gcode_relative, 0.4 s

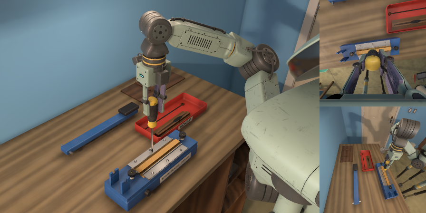R 578 135 239, 0 0 -100, 14 -99 0, 31. Base. Camera -89 557 793, 68 -46 -57, -53 -84 4

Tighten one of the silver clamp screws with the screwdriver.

G91 G1 X-1.8 Y0.4 Z-0.6 A0.1 B-0.2 C-51.0 S21.6
